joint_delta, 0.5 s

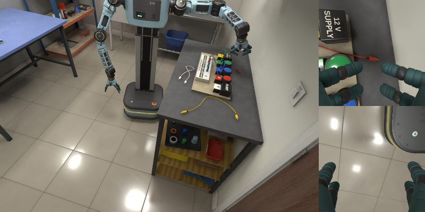R joints 19 30 -102 47 -137 19 150, 203 -291 449, 0 0 -100, 0 100 0, 112, tips 19 -66 131, 19 66 131, -19 66 131, -19 -66 131. L joints 50 98 -56 81 69 -93 -124, 305 707 1005, -23 41 -88, 38 87 30, 23, tips 19 19 109, 19 -20 109, -19 -20 109, -19 20 109. Torso joints 714. Base. Camera 1491 98 1612, -70 4 -72, -3 100 9

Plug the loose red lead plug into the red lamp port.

Rt500500500i500500500m500500500r500500500 L499439492296632533727499t500500500i500500500m500500500r500500500 B500500500
